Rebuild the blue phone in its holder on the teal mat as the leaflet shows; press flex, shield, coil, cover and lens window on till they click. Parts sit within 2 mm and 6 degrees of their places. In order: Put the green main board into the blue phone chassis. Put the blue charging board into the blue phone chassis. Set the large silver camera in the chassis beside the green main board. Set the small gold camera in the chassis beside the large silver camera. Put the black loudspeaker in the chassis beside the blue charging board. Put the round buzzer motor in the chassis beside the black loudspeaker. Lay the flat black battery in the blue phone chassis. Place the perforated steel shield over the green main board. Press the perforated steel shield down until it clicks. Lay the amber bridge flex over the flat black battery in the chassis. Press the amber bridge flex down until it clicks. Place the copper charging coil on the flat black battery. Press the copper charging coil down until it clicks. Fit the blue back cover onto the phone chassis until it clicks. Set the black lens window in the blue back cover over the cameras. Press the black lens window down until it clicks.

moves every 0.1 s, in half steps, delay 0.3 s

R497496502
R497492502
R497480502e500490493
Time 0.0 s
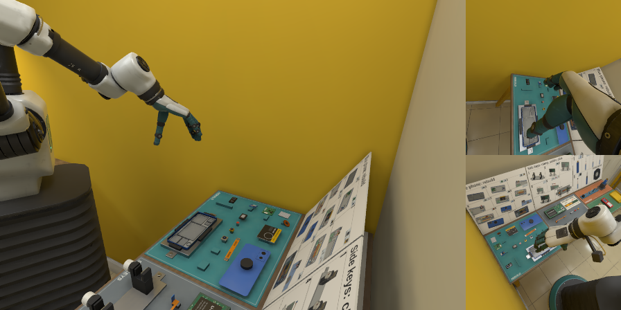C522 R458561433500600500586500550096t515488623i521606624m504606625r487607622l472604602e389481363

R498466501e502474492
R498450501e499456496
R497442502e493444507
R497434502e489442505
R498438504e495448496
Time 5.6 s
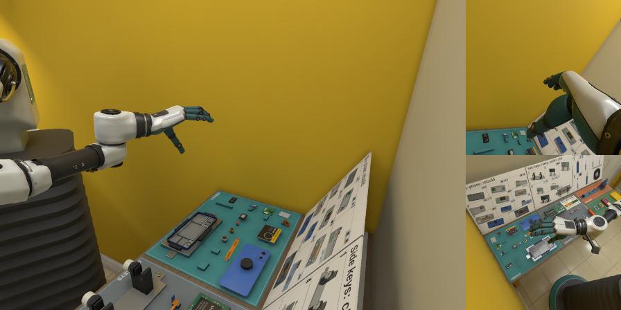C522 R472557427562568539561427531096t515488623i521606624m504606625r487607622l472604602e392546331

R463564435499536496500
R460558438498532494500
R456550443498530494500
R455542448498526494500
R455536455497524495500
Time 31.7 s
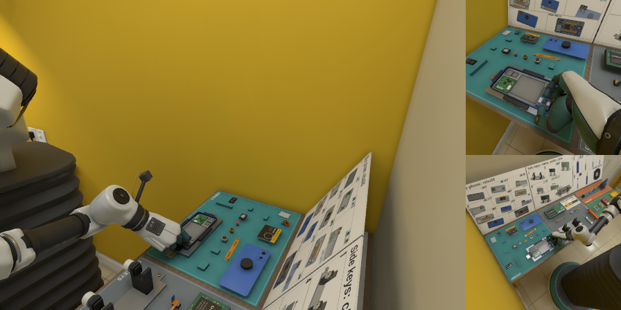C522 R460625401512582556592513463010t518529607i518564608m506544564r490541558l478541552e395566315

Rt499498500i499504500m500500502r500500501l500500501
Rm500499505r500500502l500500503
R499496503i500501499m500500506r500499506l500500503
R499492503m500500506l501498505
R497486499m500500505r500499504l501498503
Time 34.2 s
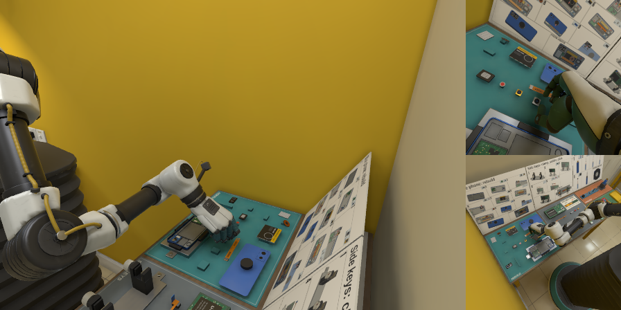C522 R495624400508598516588501453009t517530607i518564608m506544574r491540566l479539560e422577338

hold
hold
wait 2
R504506509
R506512515
R506516515
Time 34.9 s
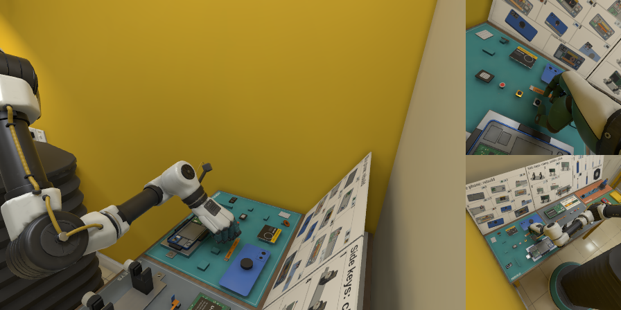C522 R495624400509598516588500453008t517530607i518564607m506544574r491540566l479539560e421577338

R502512511
R501508504
R499504503
hold
hold
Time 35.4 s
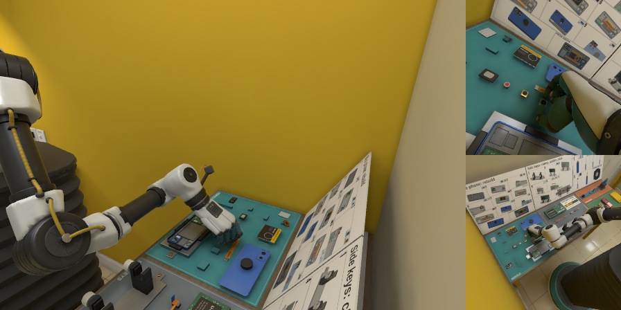C522 R496628402509598516588500453008t517530607i518564607m506544574r491540566l479539560e419581343

hold
Rt500505499i500495500
hold
hold
Rt500498500i500499500
Rt501500498i501497498m500500499r500500499l500500498
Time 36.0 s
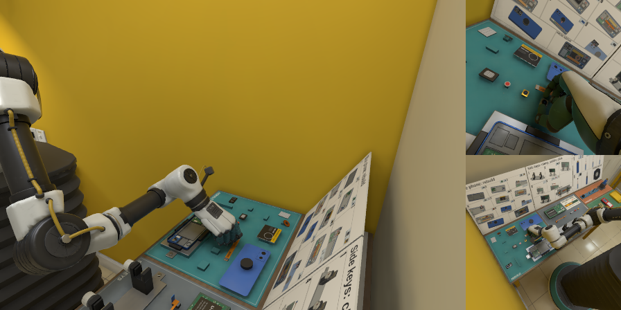C522 R496628402509598516588500453004t517533606i518562608m506544574r491540566l479539560e419581343

Rt501502498i501496498m500500497r500500497
R499496503i501496498m500500497l501500497
R499490503t500503499m500500497r500500497
R499484503m500500497r500500497l501501497
R498476501m500500497
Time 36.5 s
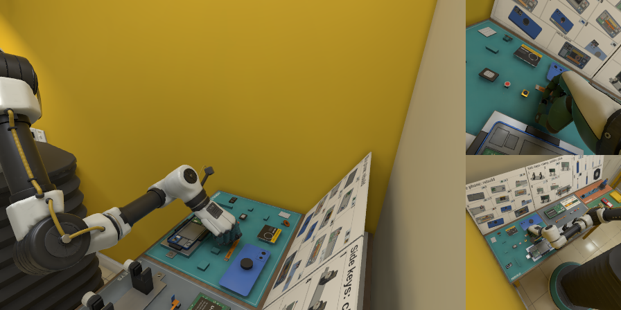C522 R496628402509598516588500453004t518532606i518560607m506544571r491540563l479539558e419581343

R497478502m500500497r499500497l500500498
Ri500496499m500500497l500500498
R498494501
Rt500504498m500501498r500501499l500501498
hold
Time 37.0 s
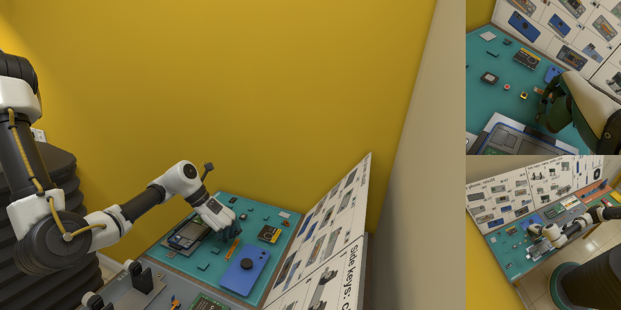C522 R496624403509598516588500453004t518532606i518560608m506544566r490540559l479540554e421579342

hold
Ri501496498r500501499
hold
hold
R500496500
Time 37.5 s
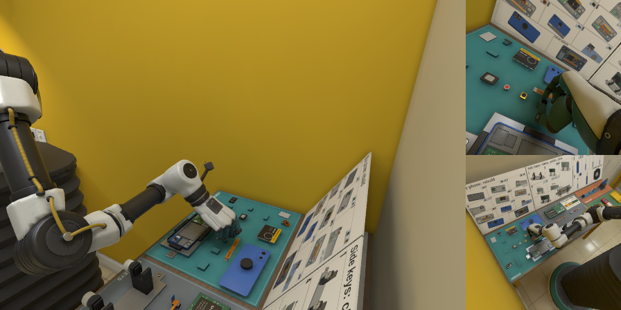C522 R496624402509598516588500453005t518533606i518560608m506545564r490541558l478541552e421579342

hold
hold
hold
R487490521498500497500
R475484538496500493500
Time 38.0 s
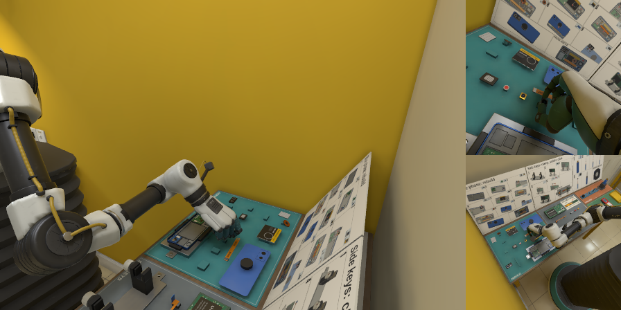C522 R496624402509598516588500453005t518533606i518560608m506545564r490541558l479541552e421579341

R465484562495500489500
R459490571493500486500
R457498575493500486500
R458504567494498487500
R470512549496498491500
R481514532497498492500
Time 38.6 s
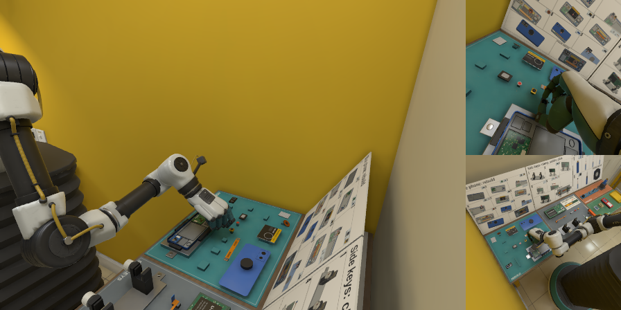C522 R489622413516598512588491453005t518533606i518560608m506545564r490541558l479541552e407591361

R491510516499500496500
hold
R498498501
hold
hold
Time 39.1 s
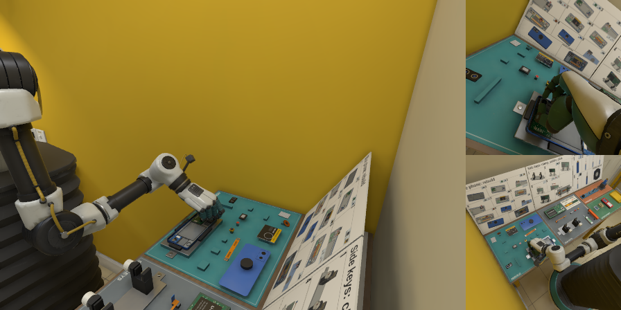C522 R484625422522597509587484454005t518533606i518560608m506545564r490541558l479541552e398594370

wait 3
R498500501
R498502501
R498502501
R498502501
hold
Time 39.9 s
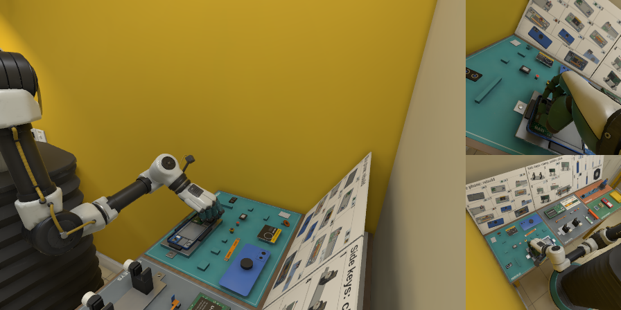C522 R484625422522597509587484454005t518533606i518560608m506545564r490541558l479541552e398594370

hold
R498496501500502500500
hold
hold
R498498501t500502500i500498499
Rt499500500i500499500
